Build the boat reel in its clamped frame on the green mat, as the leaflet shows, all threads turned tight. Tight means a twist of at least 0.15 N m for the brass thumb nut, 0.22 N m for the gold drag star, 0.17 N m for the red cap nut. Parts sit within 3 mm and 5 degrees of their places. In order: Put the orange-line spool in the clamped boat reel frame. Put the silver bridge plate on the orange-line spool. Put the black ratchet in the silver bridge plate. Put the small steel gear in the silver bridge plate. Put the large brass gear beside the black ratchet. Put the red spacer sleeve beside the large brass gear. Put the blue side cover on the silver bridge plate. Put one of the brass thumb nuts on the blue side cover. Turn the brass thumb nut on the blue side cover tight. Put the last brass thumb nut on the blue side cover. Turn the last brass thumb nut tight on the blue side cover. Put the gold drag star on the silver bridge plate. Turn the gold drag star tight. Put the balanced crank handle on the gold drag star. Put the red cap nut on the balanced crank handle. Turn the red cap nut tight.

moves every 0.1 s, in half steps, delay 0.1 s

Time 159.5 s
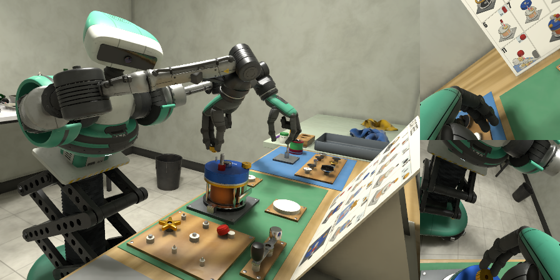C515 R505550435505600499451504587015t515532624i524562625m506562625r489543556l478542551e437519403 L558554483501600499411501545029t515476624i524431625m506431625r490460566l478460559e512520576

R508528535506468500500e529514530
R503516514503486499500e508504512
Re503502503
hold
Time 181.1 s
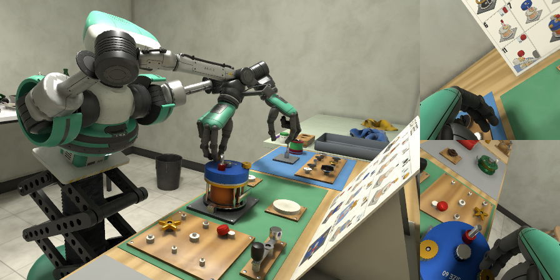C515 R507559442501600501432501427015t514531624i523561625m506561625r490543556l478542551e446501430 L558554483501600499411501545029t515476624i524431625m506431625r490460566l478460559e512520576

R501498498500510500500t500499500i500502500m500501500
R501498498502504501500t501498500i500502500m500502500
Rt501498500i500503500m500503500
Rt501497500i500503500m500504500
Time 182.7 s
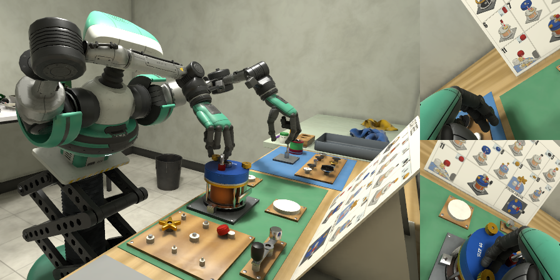C515 R507559442500600501576501435026t515526624i523567625m507567625r490541565l478539559e425499405 L558554483500600499411501545029t515476624i524431625m506431625r490460566l478460559e512520576

R499500497502392501500
R498500499502392501500e457556449
R498502499503398499500
R501500498503400499500
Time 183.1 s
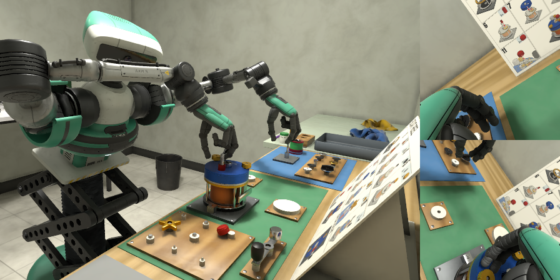C515 R506559443499600500600501510026t515526624i523567625m507567625r490540566l478539559e414510392 L558554483500600499411501545029t515476624i524431625m506431625r490460566l478460559e512520576

R501502498502400501500e520578482
R501502498502398501500
R499502497501394503500
R500500500501392503500t500502500i500498500m500499500e568530530
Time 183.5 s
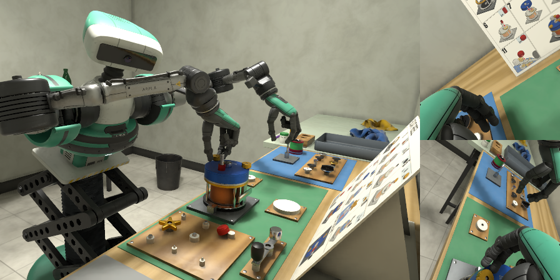C515 R507559442500600500566500575026t515526624i523567625m507567625r490540566l478539559e417524388 L558554483501600499411501545029t515476624i524431625m506431625r490460566l478460559e512520576

R500500500502392501500t500505500i500495500m500496500
R500500500500394500500
R499502502500432500500t500505500i500495500m500496500
R499500502500482500500t500503499i500498499m500499499
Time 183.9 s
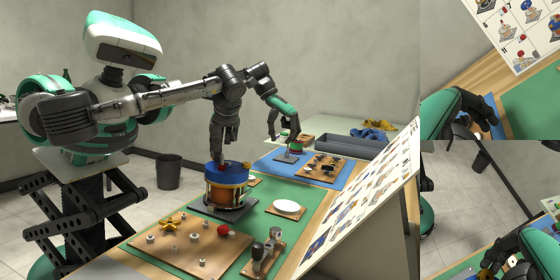C515 R507559442500600501495499600019t515529625i524563626m507564625r490540566l478539559e433530397 L558554483501600499411501545029t515476624i524431625m506431625r490460566l478460559e512520576

R498500499499538502500t501517494i499492497m499494497r500500498l501500499e472490479
R498500499499582502500t503529488i498487495m499488495r500500497l501500497
R497498501500602500500t505534485i497484494m499485494
R499498504500604500500i497483494m499486494r500500497e424470463
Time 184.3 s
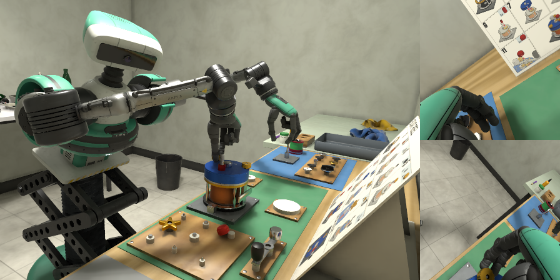C515 R507559442499600500531500595015t514532623i524562625m506562624r490540564l479539558e428529394 L558554483500600499411501545029t515476624i524431625m506431625r490460566l478460559e512520576

R500498504500604500500i497482493m499485493r500500497l501501498
R500498504500602500500t505531486i498483494m500487494l501501498
R501498503501600498500t505530487i498485494m501489495r500500497l500501498
R501498503498600499500t505528489i498487496m501490496l500500498e486440514
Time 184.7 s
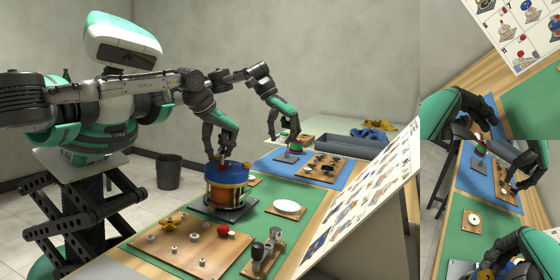C515 R507559442499600501589500546014t514532624i524561625m506561624r490540561l479540555e415522388 L558554483500600499411501545029t515476624i524431625m506431625r490460566l478460559e512520576

R500498504498602499500t505524491i497489496m500491496r500501497l500500498
R500498504498604499500t505522492i497490496m499492496l500501498
R503498503498606499500t505519493i498491497m499493497l500501498e548442553
R504498501497606501500t505517494i498492497r499501498
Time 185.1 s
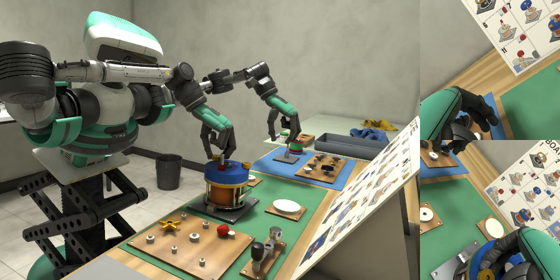C515 R506559442500600502596501472015t513532624i524561625m506562624r490541558l479541552e415510393 L558554483501600499411501545029t515476624i524431625m506431625r490460566l478460559e512521576

R502498501497606501500t505518494l500501499e567454572
R502498501497608501500t505521493i498490497m500491497r500501499
R502498501497608501500t505524491i498488496m500489496r500502499e572480581
R502498501497606501500t506527489i498487495m500488495
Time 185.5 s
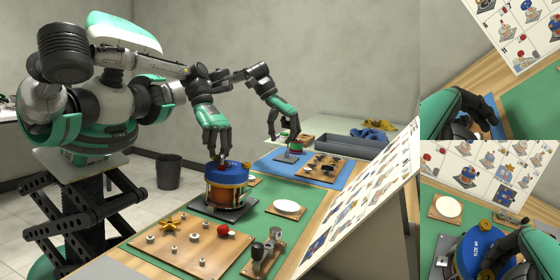C515 R507559442500600502547502412015t514532624i523561625m506562624r490542556l478542551e428501407 L558554483501600499411501545029t515476624i524431625m506431625r490460566l478460559e512520576

R500498500497606501500t506526490m500489495e563506571
R500498500499606504500t506525490e555504574
R500498500499606504500e546502575
R500498500497606501500t504523491i498489496m499491496e542512565
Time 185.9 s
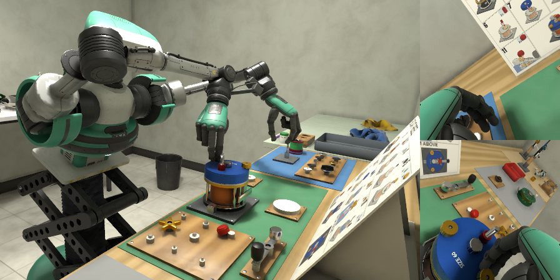C515 R507559442500600502470502405015t515532624i524561625m506561624r490543556l478542551e441500422 L558554483501600499411501545029t515476624i524431625m506431625r490460566l478460559e512520576

R498498499497582501500t502511497i499495498m500495498e526508549
R499498497499548502500t499500500i500499500m501500500
R498498499500522500500t500499500i500501500m500501500e503498514
R498498499t500499500i500502500m500502500
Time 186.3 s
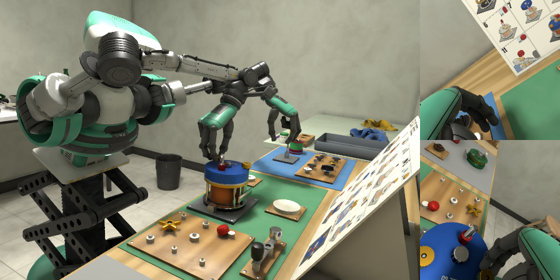C515 R507559442500600501427501432017t514530624i524561625m507562625r490543556l478542551e447502432 L558554483501600499411501545029t515476624i524431625m506431625r490460566l478460559e512520576

Rt501499500i500503500m500502500
Rt501498500i500503500m500503500
Rm500502500
R500500500502470501500e494500483
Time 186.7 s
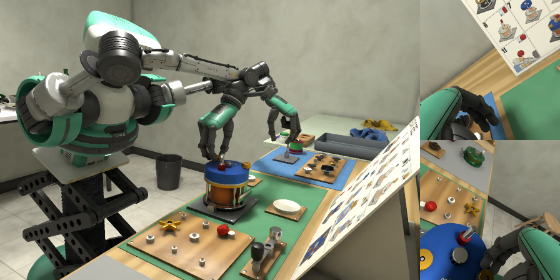C515 R507559442501600501426501433023t515528624i524565625m507565625r490543556l478542551e447501433 L558554483500600499411501545029t515476624i524431625m506431625r490460566l478460559e512520576

R502498501502426501500i500501500m500501500r500499502l500499501e478492462
R502498501500400500500i500501500r500498506l501498505
R499498502501394498500i500501500r500499504l500499504
R499498504501392498500i500501500m500501500r500497504l501498504
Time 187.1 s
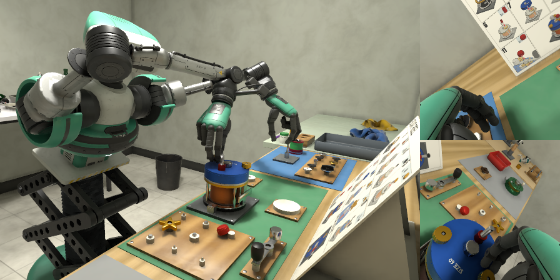C515 R507559442500600501473501404024t515527624i524566625m507566625r490541559l478540554e443499426 L558554483500600499411501545029t515476624i524431625m506431625r490460566l478460559e512521576

R499498502500392500500m500501501r500498504l501498503
R497498501500392500500l501499504
R497500501500392500500e434514421
R497500501500392500500r500500502
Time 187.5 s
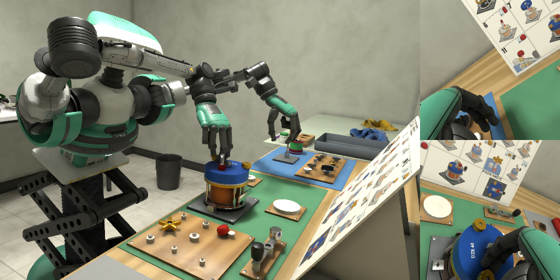C515 R507559442500600501552501415025t515527624i524567625m507567625r490539564l479539558e431498411 L558554483500600499411501545029t515476624i524431625m506431625r490460566l478460559e512521576

R497500501502392501500r500501501e433536428
R498502499502394501500r500501501
R498502499502394501500r500501501
R499502497502394501500e466560455
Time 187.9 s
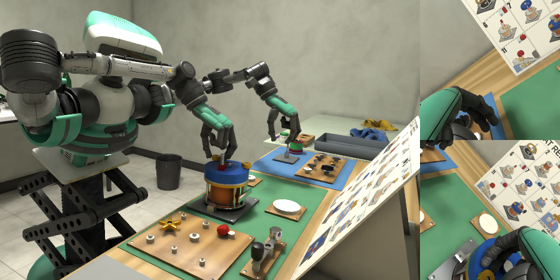C515 R507559443499600500598501480025t515527624i524567625m507567626r490540565l479539559e417505396 L558554483500600499411501545029t515476624i524431625m506431625r490460566l478460559e512520576

R499500497503398499500
R501498498503400499500e509580476
R501500498502396501500e537592488
R501504498501392503500
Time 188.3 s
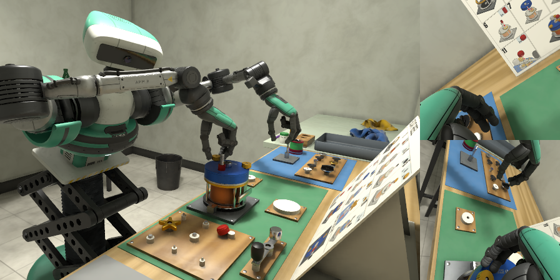C515 R506559442500600500584500554025t515527624i524567625m507567626r490540566l479539559e414519388 L558554483501600499411501545029t515476624i524431625m506431625r490460566l478460559e512520576

R501502498502390501500
R500500500502390501500t500505500i500496500m500494500
R499500502500390500500e583512553
R499500502499414502500i500496500
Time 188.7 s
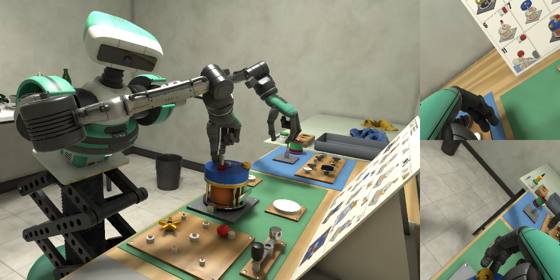C515 R507559442500600501518499598021t515529624i524565625m507565626r490540566l479539559e427532393 L558554483501600499411501545029t515476624i524431625m506431625r490460566l478460559e512521576

R499498502499462502500t500500499i500501500m500499499
R497498501499516502500t501512496i499495498m499494497r500500499l500500499
R498500499498566499500t502524491i498490496m499490495r500500497l500500497e448494461
R498500499500596500500t502518495i499493498m499493497l501500497
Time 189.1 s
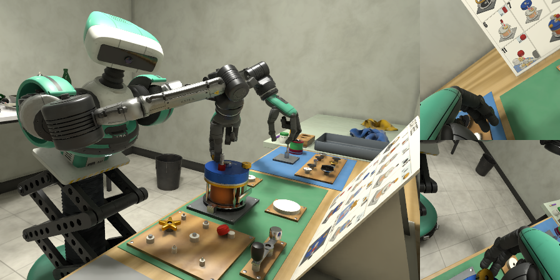C515 R507559442500600500504500600017t515530624i524562625m506561625r490540565l479539559e434532397 L558554483500600499411501545029t515476624i524431625m506431625r490460566l478460559e512521576

R497498501500606500500t502519494i499493498m500492497r500500497e423480456
R499498504500606500500t502521492i499491497m500490496r500500497l501501498
R499498504501604498500t503525490i498489496m500488495l500500498e441460480
R500498504501602498500t504530487i498487495m499486493r500500497l500500498
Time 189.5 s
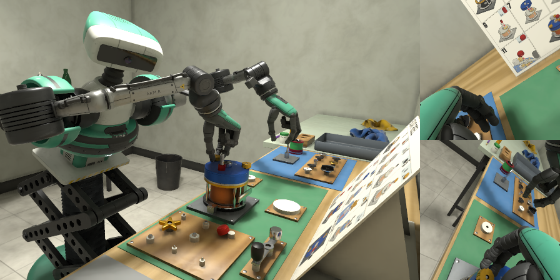C515 R506559442499600500573500568015t514532624i524562624m506561625r490540562l479540556e419528389 L558554483500600499411501545029t515476624i524431625m506431625r490460566l478460559e512521576

R501498503500600500500t505533485i497486495m499484492r500500497l500500498e481448506
R501498503500600500500l500501498
R503498503500604500500t505532485m500485493r500501497l500501498e525444531
R503498503498606499500t505531486l500501498
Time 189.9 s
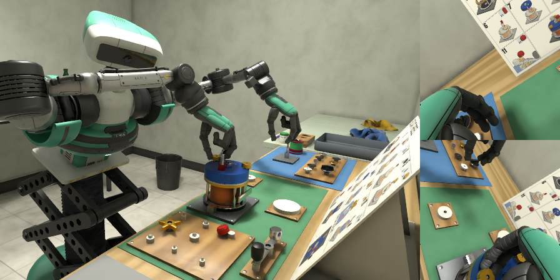C515 R506559442499600502600501500014t514532623i523562624m505561624r491540559l479540553e414518389 L558554483501600499411501545029t515476624i524431625m506431625r490460566l478460559e512520576

R504498501498606499500t505530487i498487495m500486494e558446556
R504498501497606501500t504528488i499488496m500487494r499501499l500501499
R504498501497606501500t504527489m500488495
R504498501497608501500t504526490i499489497r499502499e570476574
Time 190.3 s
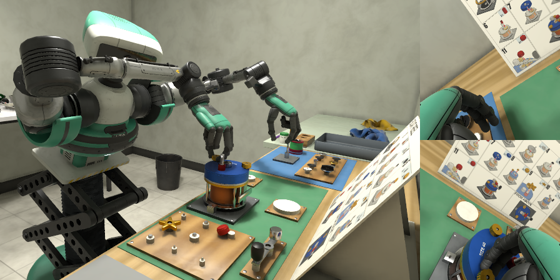C515 R507559442500600502570502428014t514532624i524561624m506561625r490541557l478541551e425507399 L558554483501600499411501545029t515476624i524431625m506431625r490460566l478460559e512520576

R503498499497608501500t504524491i498491497m500488495
R503498499497606501500t505523491m500489495e557480582
R503498499497606501500t505522492i498492497m500490496e548476587
R501498498497606501500t505521493i498493498e542480587
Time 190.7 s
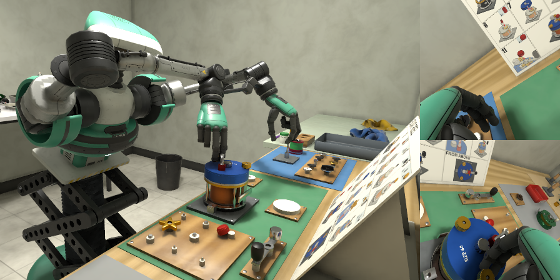C515 R507559442501600502498502400015t513532624i524561625m506562625r490543556l478542551e438503415 L558554483501600499411501545029t515476624i524431625m506431625r490460566l478460559e512520576

R501498498499606502500i498492497e539498573
R501498498499596502500t503514495i499495498m500493497e534510558
R501498498499564502500t500503499i500498499m500498499e520508538
R501498498500530500500t500499500i501500500m500501500e509498523
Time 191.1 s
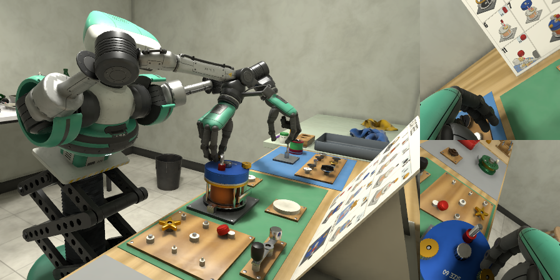C515 R507559442500600501432501427016t514532624i523562625m506562625r490543556l478542551e446502430 L558554483501600499411501545029t515476624i524431625m506431625r490460566l478460559e512520576

R501498498500512500500t500499500i500501500m500501500
Rt501499500i500502500m500502500
Rt501498500i500503500m500502500
Rt501498500i500503500m500503500
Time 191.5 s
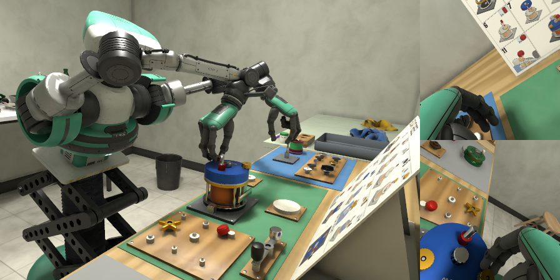C515 R507559442500600501426501433020t513529624i524563625m506564625r490543556l478542551e447502433 L558554483501600499411501545029t515476624i524431625m506431625r490460566l478460559e512520576

R497498501500486500500i500501500
R497498501500444500500t500498500i500501500r500499502l500499502e486496469
R497498501500408500500m500501500r500498506l500499503
R499498502501394498500t501499500i500501501r500499505l501497504
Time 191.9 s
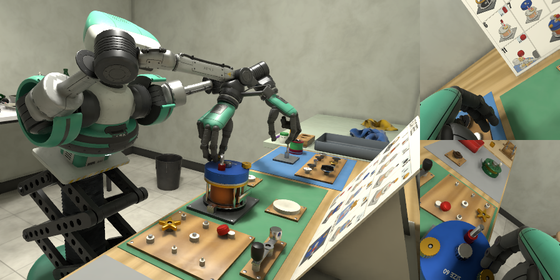C515 R507559442500600501447501415024t514527624i524565625m506567625r490542557l478541552e446501430 L558554483500600499411501545029t515476624i524431625m506431625r490460566l478460559e512520576

R499498502501392498500i500501501r500499503l501499505
R499498502500392500500r500500502
R499500502500392500500r500500502l500500503
R499500502500392500500r500500502
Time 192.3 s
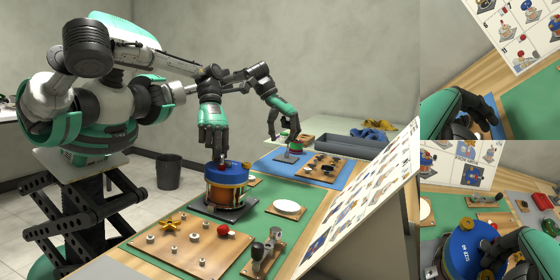C515 R507559442500600501526501404026t515526624i524567626m506567625r490541562l479539557e435497417 L558554483500600499411501545029t515476624i524431625m506431625r490460566l478460559e512520576

R497500501500392500500r500500502l500500502e433520423
R498500499502394501500r500500502
R498500499502394501500r500500502e436544431
R498502499502392501500
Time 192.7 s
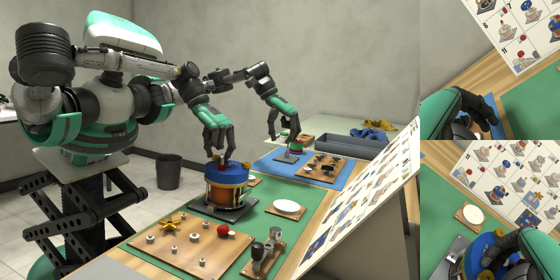C515 R507559442499600501588501453026t515526624i524567626m506567625r490541565l478539559e421502401 L558554483501600499411501545029t515476624i524431625m506431625r490460566l478460559e512520576

R498502499502392501500r500499501e457558449
R499500497503396499500
R501498498503400499500e499568474
R501500498502398501500e526592482
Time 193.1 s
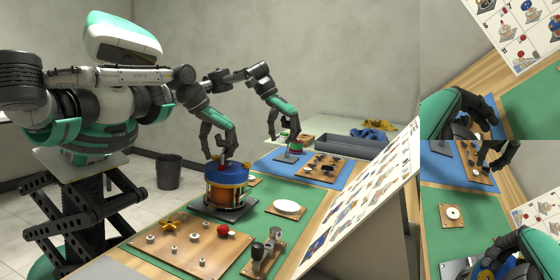C515 R506559442500600500595500531026t515526624i524567626m506567625r490540566l478539559e413514390 L558554483501600499411501545029t515476624i524431625m506431625r490460566l478460559e512520576

R501502498502394501500
R501502498501392503500
R500498500501390503500t500501501i500496500m500497500
R497500501502390501500t500504501i500494500m500495500
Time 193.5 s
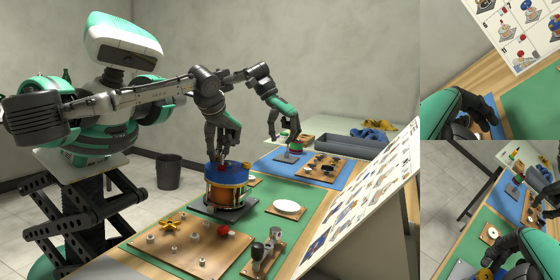C515 R507559442500600500545500589026t515526624i524567626m506567625r490540566l478539559e421529390 L558554483501600499411501545029t515476624i524431625m506431625r490460566l478460559e512521576

R499502502502398501500t500504500i500494500m500495500e577506555
R499500502499442502500t500506500m500496500
R499498502499494502500t500504499i499497499m500498499
R498500499498548499500t501515495i498493497m499495497r500501498l501500498
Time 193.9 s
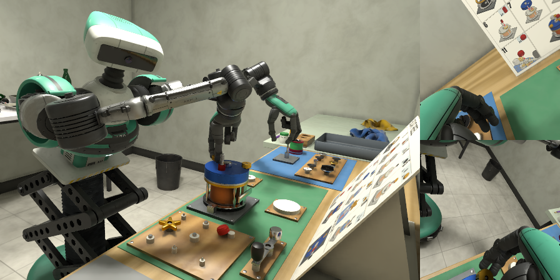C515 R507559442500600501491499600018t515529625i524562626m506562626r490540566l478539559e435532399 L558554483500600499411501545029t515476624i524431625m506431625r490460566l478460559e512521576

R498500499498586499500t502524491i498488496m499490495r500500497e432494453
R498500499500604500500l501500497
R499498502503606499500t504525490i498486495m500488495r500500497e426470463
R501498503503604499500t504526490r500500497l501500498
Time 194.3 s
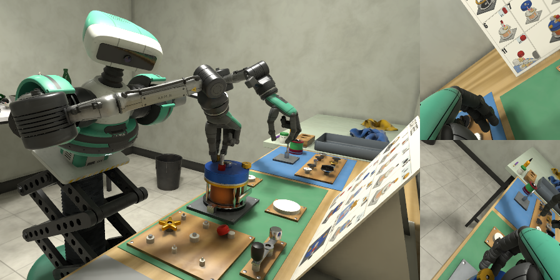C515 R506559442499600500552500586015t514532624i524561626m506562625r490540563l479539557e424530391 L558554483501600499411501545029t515476624i524431625m506431625r490460566l478460559e512520576

R501498503500602500500t504524491m500489495l501500498
R501498503500602500500t503523492i497489496m499490496r500500497l500500498
R501498503500602500500t503520493i498491497m499492497l500500498e496448511
R501498503500602500500t503519493m500493497r500501497l500500498
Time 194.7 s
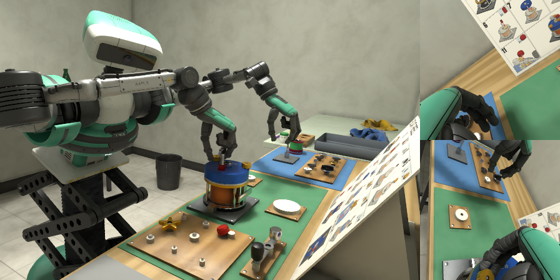C515 R507559442499600501597501526015t514531624i524560625m506561624r490540560l479540554e414522388 L558554483500600499411501545029t515476624i524431625m506431625r490460566l478460559e512520576

R501498503500604500500t503517494i498492497l500501498e535446537
R501498503500606500500i498492497m500493497r500501498l500501498
R502498501500608500500t504517494r500501498e561450560
R502498501497608501500t504519494i498491497m499492497l500501499
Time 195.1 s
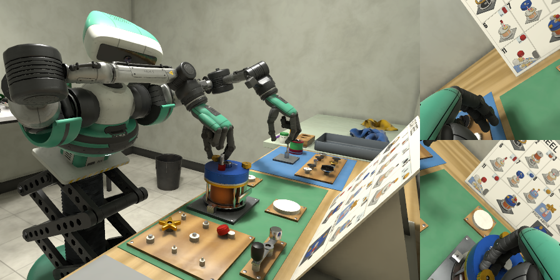C515 R507559442500600502587501451015t514531624i524560625m506562625r490541557l478540552e420511395 L558554483501600499411501545029t515476624i524431625m506431625r490460566l478460559e512520576

R502498501497608501500t505522492i498490496m500491496r500501499
R500498500499606502500t505523491i498489496r499502499l500501499e568484573
R500498500499606502500e560482578
R500498500499608502500t505524491m500490496e554482583
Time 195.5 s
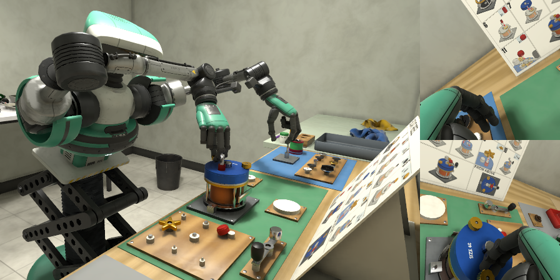C515 R507559442501600502526501403015t514531624i523560625m506561624r490542556l478542551e434504409 L558554483501600499411501545029t515476624i524431625m506431625r490460566l478460559e512520576

R500498500499608502500t505525491i498489496e543482583
R498498499499606502500e538486581
R498498499501604503500t505521493i498490497m499491496e535504565
R498498499501578503500t502509498i499496499m500496499e526510544
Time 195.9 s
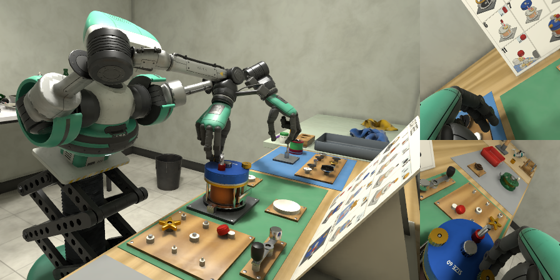C515 R507559442501600500449501414015t513531624i523560625m507561625r490543556l478542551e444501426 L558554483501600499411501545029t515476624i524431625m506431625r490460566l478460559e512520576

R498498499501542503500t501500500i500501500m500500499
R497498501502518501500t502499500i500502500m500501500e506500513
Rt503499500i500503500m500502500
Rt503499500i500503500m500502500
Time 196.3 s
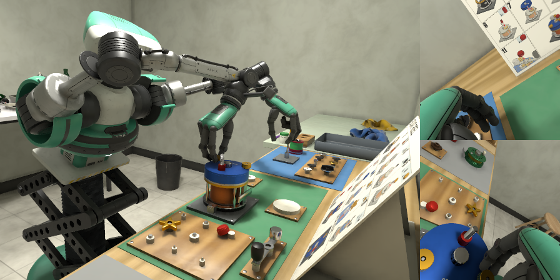C515 R507559442501600501426501433019t512528624i523561625m506563625r490543556l478542551e447502432 L558554483500600499411501545029t515476624i524431625m506431625r490460566l478460559e512521576

Rt502498500i500503500m500503500
R500500500500496500500t501498500
R500500500500464500500e491498479
R502498501502422501500i500502500m500501500r500499502l500499501
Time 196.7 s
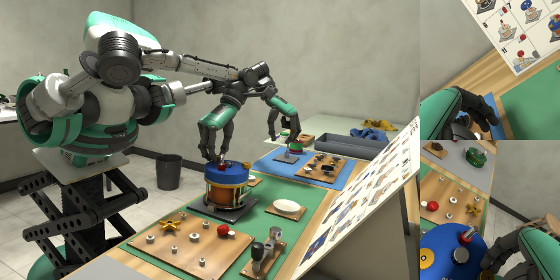C515 R507559442501600501429501429024t514526624i523565625m506566625r490543556l478542551e447502432 L558554483500600499411501545029t515476624i524431625m506431625r490460566l478460559e512521576

R501498503502398501500t501500500r500498506l501498505
R499498502500392500500i500502500m500501500r500498505l500499504e448468450
R499498502500392500500r501498504l501498504
R499498502500392500500r500499505l501498503e439486434
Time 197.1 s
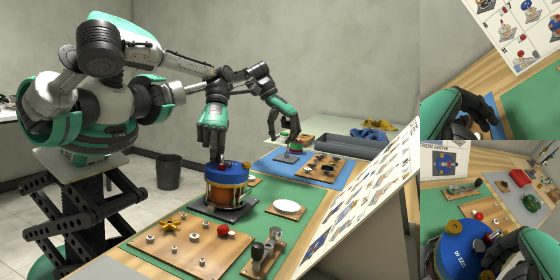C515 R507559442500600502497502400026t515526624i523567625m506567625r490541561l478540555e439497423 L558554483500600499411501545029t515476624i524431625m506431625r490460566l478460559e512520576

R497500501500392500500l501499503
R497500501500392500500r500501503e431512422
R497500501503392499500r500500502l500500501
R497500501503392499500r500500501l500500501e433542423
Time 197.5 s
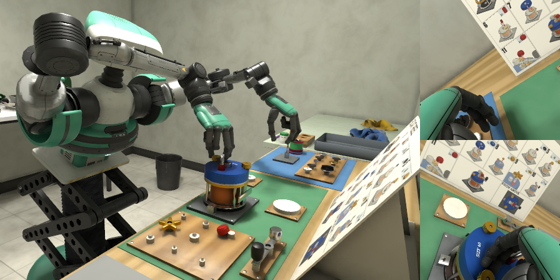C515 R507559442499600501572501430026t515526624i523567625m506567625r490540565l479539558e426497408 L558554483500600499411501545029t515476624i524431625m506431625r490460566l478460559e512520576

R498500499502392501500l500500501
R498500499500394500500e455556444
R498502499503398499500
R500500500503402499500
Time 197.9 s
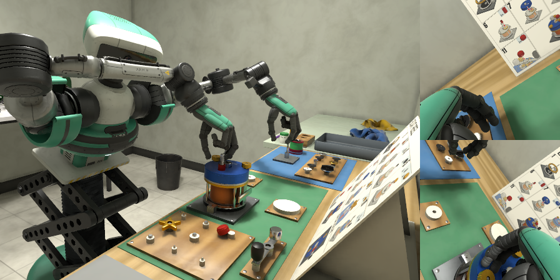C515 R507559443499600500600501504026t515526624i523567625m506567625r490540566l478539559e414507394 L558554483501600499411501545029t515476624i524431625m506431625r490460566l478460559e512520576

R501500498502400501500e520592476
R500500496502394501500
R500504496501392503500
R501500498502390501500
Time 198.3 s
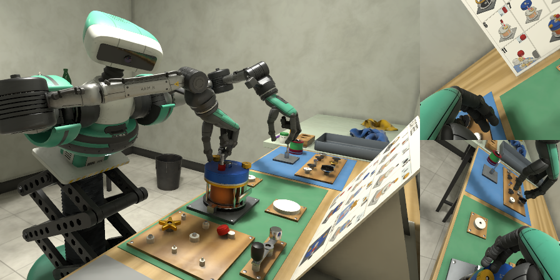C515 R507559442500600500569500572026t515526624i523567625m506567625r490540566l478539559e416524388 L558554483500600499411501545029t515476624i524431625m506431625r490460566l478460559e512520576

R499500502502390501500t500504500i500496500m500496500
R500500500499390502500
R500500500499418502500t500504500i500496500m500496500e565500548
R499500502t500504500i500496500m500496500
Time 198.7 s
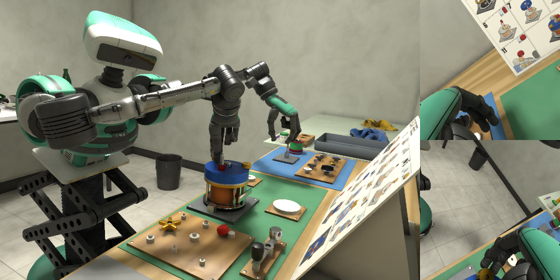C515 R507559442500600500497500600020t515529624i524564625m506564625r490540566l478539559e432531396 L558554483501600499411501545029t515476624i524431625m506431625r490460566l478460559e512520576

R497498501499522502500t501505498i500498499m500498499
R497500501500572500500t502519494i499491497m499492497r500500498l501501499
R498500499500598500500t504531487i498486495m499487494r500500497l501501497e423488449
R497498501500606500500t506533485i497484494m499486493
